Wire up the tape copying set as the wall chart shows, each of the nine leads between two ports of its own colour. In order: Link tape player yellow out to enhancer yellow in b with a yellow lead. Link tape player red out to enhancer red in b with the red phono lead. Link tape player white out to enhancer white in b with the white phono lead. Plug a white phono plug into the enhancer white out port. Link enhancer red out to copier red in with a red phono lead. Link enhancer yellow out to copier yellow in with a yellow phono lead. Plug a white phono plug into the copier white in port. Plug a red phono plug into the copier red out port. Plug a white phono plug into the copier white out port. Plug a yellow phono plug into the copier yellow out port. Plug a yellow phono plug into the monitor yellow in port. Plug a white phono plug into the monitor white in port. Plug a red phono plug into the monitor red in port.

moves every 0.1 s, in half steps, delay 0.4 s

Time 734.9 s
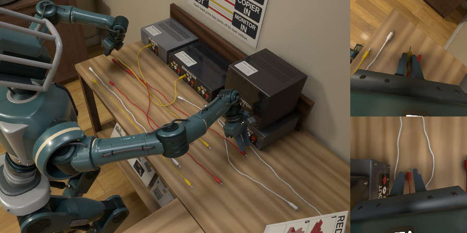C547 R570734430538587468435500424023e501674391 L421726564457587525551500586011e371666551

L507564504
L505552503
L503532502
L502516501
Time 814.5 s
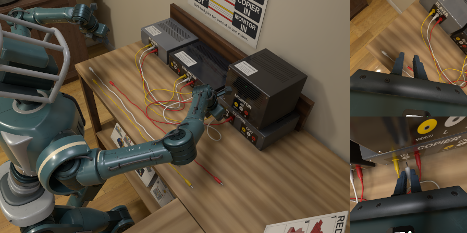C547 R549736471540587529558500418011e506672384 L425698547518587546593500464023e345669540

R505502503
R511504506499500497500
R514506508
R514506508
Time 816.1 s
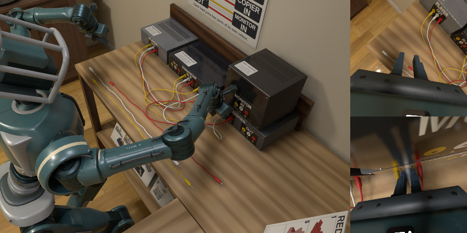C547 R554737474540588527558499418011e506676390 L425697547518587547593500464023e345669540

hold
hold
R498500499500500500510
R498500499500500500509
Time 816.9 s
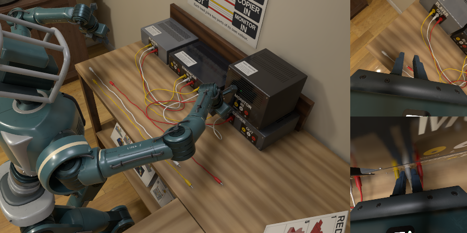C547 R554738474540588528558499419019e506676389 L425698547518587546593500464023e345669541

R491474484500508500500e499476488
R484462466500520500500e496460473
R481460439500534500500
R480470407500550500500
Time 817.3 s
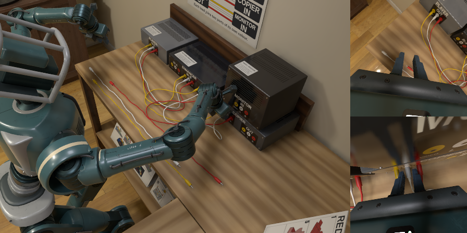C547 R554737474540588527557499418020e506676389 L425698547518587546593500464023e345669541

R482484383500562500503 L500500500
R483492372500568500500
R483496368500572500500e493482437
R483498368499572502500e491486441
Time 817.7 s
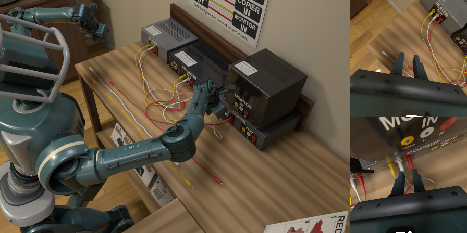C547 R551730467543587522546499411020e506669384 L425698547518587546593500464023e345669541

R484498366499572502500e489490440
R484498366497572501500e489496437
R483502372498570499500e489502441
R483508381498566499500
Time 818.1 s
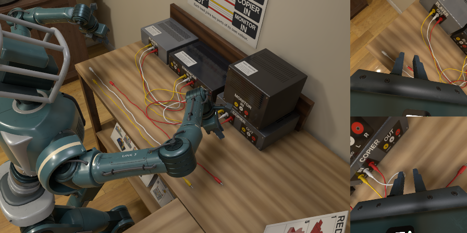C547 R547727438549587497493500400023e505664369 L425698547518587546593500464023e345669541

R487520406499556502500
R492530439499540502500
R495532468497524501500
R498524487497512501500
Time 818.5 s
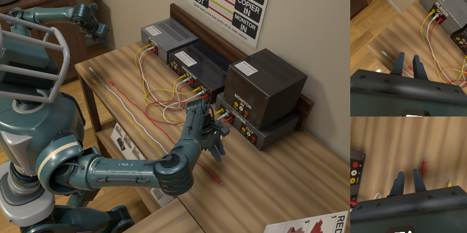C547 R544727414544587476451500413023e502663355 L425698547518587546593500464023e345669541

R499514497500506500500
R500506500500502500500
hold
hold
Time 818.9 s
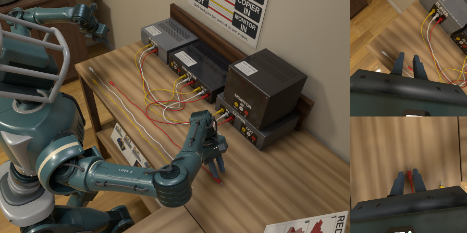C547 R542733399534587463426500432023e501666349 L425698547518587546593500464023e345669541

R502514505
R501530510500498500500e508522507
R501542510
R500546504
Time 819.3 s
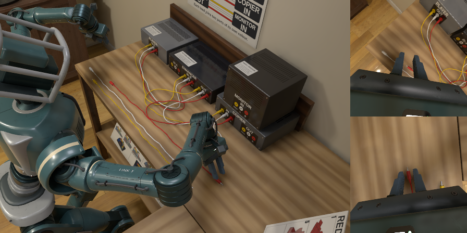C547 R542734399533586462425500434023e502667350 L425698547518587546593500464023e345669541

R501538503
R500526500
R500512500
hold
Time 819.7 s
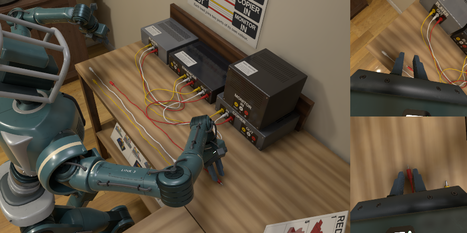C547 R543740401533587462426499433023e503670351 L425698547518587546593500464023e345669541

R500504500502498501500
R500504500502498501477
hold
hold
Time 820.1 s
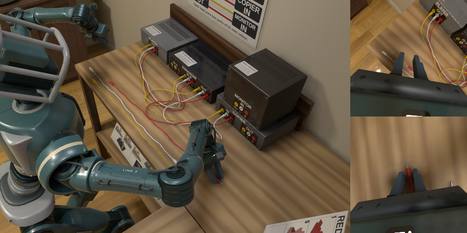C547 R543745401534586463426500433023e504673353 L425698547518587546593500464023e345669541

hold
hold
hold
R498492499
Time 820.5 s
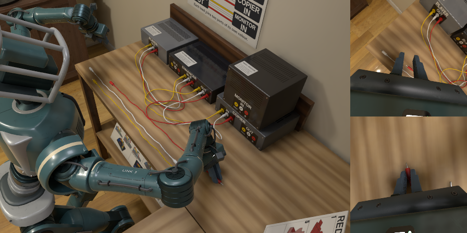C547 R542745401534587463426500432011e504673352 L425698547518587546593500464023e345669541

R492478498500498500500
R483452498500496500500
R478432499500490500500
R485422508500478500500e485470478
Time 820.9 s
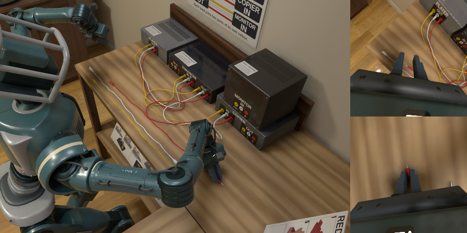C547 R542745401534587463426500432011e504673352 L425698547518587546593500464023e345669541

R499420518499464502500e484468482
R520426534500446500500e487476486
R539436546500432500500e491484488
R550450554500426500500
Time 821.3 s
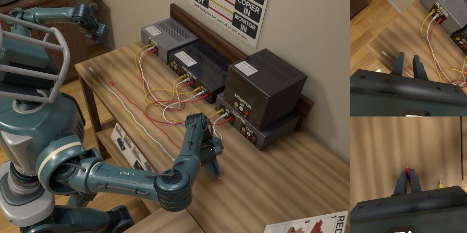C547 R539734401536587466431500428011e502670348 L425698547518587546593500464023e345669541

R554460559501424498500
R558478561501422498500
R561490563501422498500
R564506567501424498500e510510519
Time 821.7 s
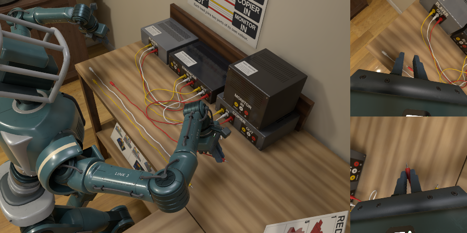C547 R544719408546587483466500406011e499665345 L425698547518587546593500464023e345669541

R567518566501428498500
R563524559501442498500
R556526548501458498500
R539522533501476498500
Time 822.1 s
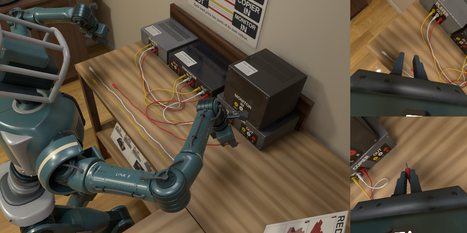C547 R555715420549587507514500401011e500666346 L425698547518587546593500464023e345669541

R522514519500490500500
R510508507500496500500
hold
R500502500
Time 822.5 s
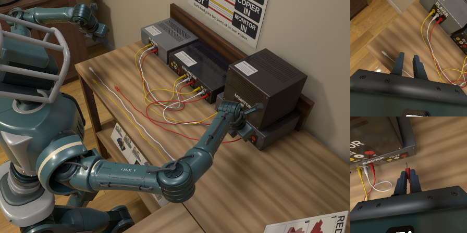C547 R569719433541587527556500417011e504669354 L425698547518587546593500464023e345669541

hold
hold
hold
R501510503
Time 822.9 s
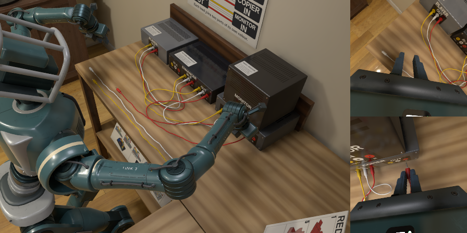C547 R571721435541587529558500419011e505671357 L425698547518587546593500464023e345669541

R502522505
R503540511
R506552515e507512520
R508556515500502500500
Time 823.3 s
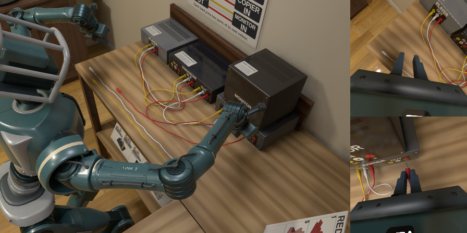C547 R571721435541587529558500419011e505671357 L425698547518587546593500464023e345669541

R507548513
R505534507
R504518505
R504506502
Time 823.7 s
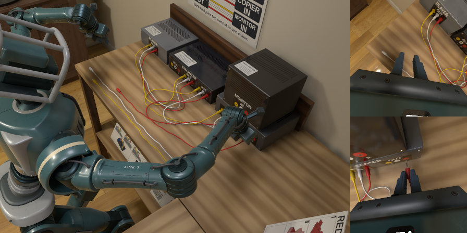C547 R572730437540587529558500418011e506673359 L425698547518587546593500464023e345669541

R502502501
hold
hold
hold
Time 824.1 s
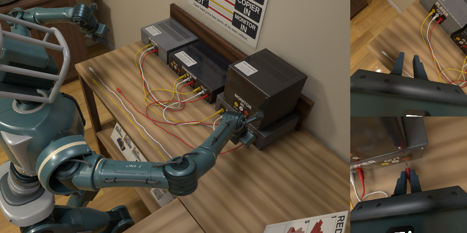C547 R573736439541587529557500418011e507676362 L425698547518587546593500464023e345669541

R505502503
R510506507
R511508508
R511506508
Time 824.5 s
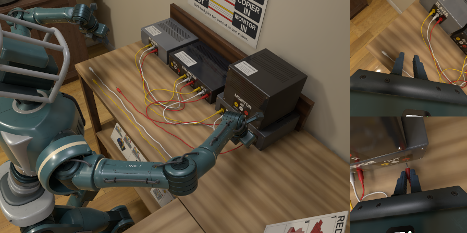C547 R573736439541587529557500418011e507676363 L425698547518587546593500464023e345669541

R514500508
R517498511
R522498514
R524498515
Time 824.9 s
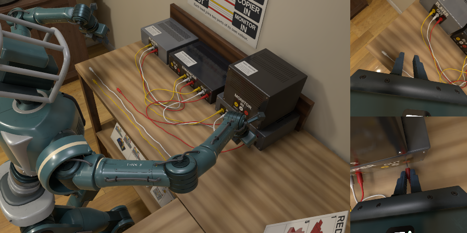C547 R574737440541587528557500418011e507677365 L425698547518587546593500464023e345669541

hold
R515498510
R512498507503500495500
hold
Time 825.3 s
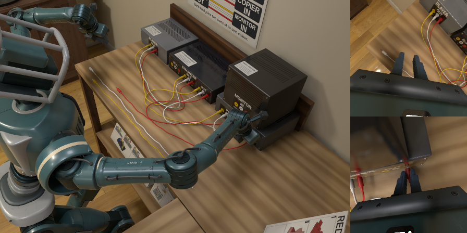C547 R577738442539588528558500418011e508678369 L424698547518587547593500464023e345669541

hold
R505500503502500496500
R498500499501500498500
R498500499500500500500
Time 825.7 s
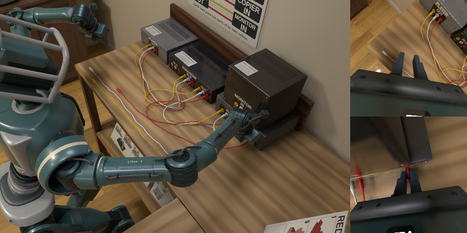C547 R578737442539588527558500418011e508679370 L425698547518587547593500464023e345669541

R498500499
hold
hold
R498500499500500500510
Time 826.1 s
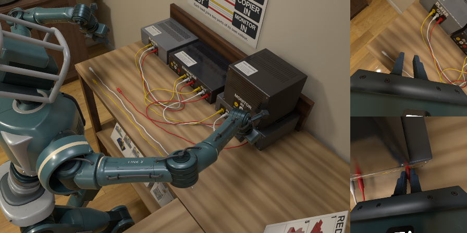C547 R578737442540588528558500418011e508679370 L425698547518587546593500464023e345669541

R498500499500500500509
hold
hold
R498494499
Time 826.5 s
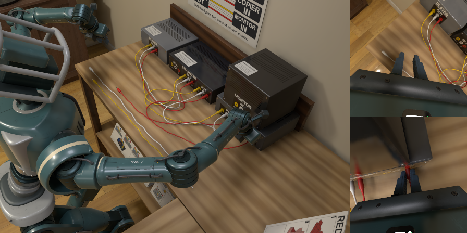C547 R578737442539588528558500418011e508679370 L425698547518587546593500464023e345669541

R495486497500502500500
R482474490500510500500
R462462482500520500500e493462471
R435460476500536500500e487452461
